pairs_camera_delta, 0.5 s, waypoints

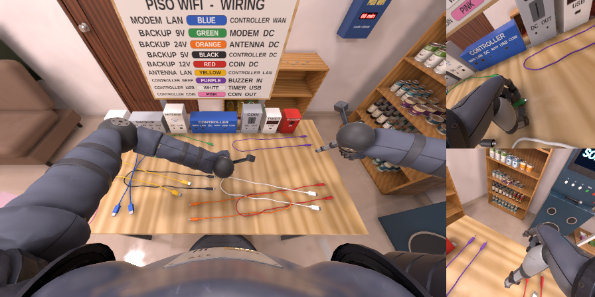R 421 2 565, -3 27 96, 100 -8 6, 72, tips 15 -12 123, 15 106 124, 6 43 74, -10 40 66, -21 39 60. L 24 81 714, 16 54 82, 22 79 -57, 11, tips 17 -29 106, 17 -66 108, 6 -43 74, -10 -40 65, -22 -39 59. Base. Head 0 54. Camera 623, 0 -58 -81

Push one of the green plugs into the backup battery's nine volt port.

R: position x=+0 y=+0 z=+0 grip=-1 thumb thumb_x=+0 thumb_y=+0 thumb_z=+0 index index_x=+0 index_y=+0 index_z=+0 middle middle_x=+0 middle_y=+0 middle_z=+0 ring ring_x=+0 ring_y=+0 ring_z=+0 little little_x=+0 little_y=+0 little_z=+0 | L: position x=-11 y=+2 z=+1 rotation rx=+0.0 ry=+2.7 rz=+3.8 grip=+1 thumb thumb_x=+0 thumb_y=+0 thumb_z=+0 index index_x=+0 index_y=+0 index_z=+0 middle middle_x=+0 middle_y=+0 middle_z=+0 ring ring_x=+0 ring_y=+0 ring_z=+0 little little_x=+0 little_y=+0 little_z=+0 | base forward=+0 left=+0 turn_left=+0.0 | head pan=+0.1 tilt=+0.0
